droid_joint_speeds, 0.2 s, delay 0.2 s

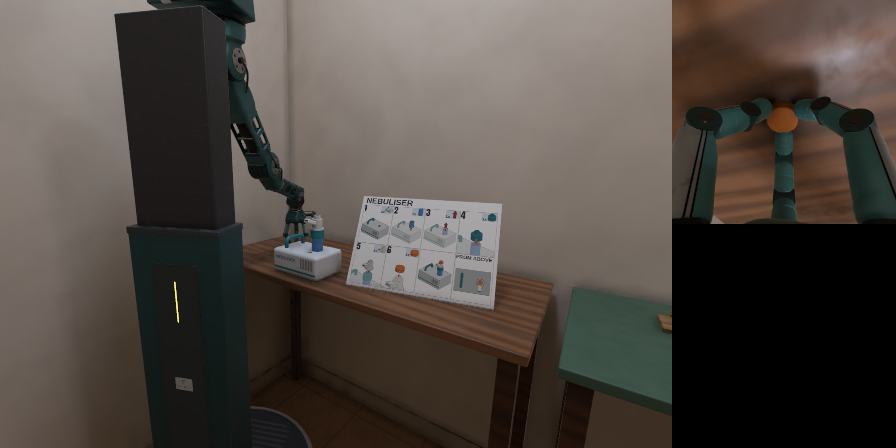R joints 6 30 42 24 -37 142, 583 -27 17, 0 0 -100, -96 -29 0, 25, tips 0 -22 152, 17 10 152, -18 11 152. Torso joints 827. Base. Camera -798 -508 392, 96 21 -20, 21 -98 1

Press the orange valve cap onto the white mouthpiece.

[0.00, -0.04, 0.13, -0.05, -0.09, 0.06, 0.94, 0.000, 0.000, 0.000, 0.000, 0.000, 0.000, 0.000, 0.000, 0.000, 0.000, 0.000, 0.000, 0.00]
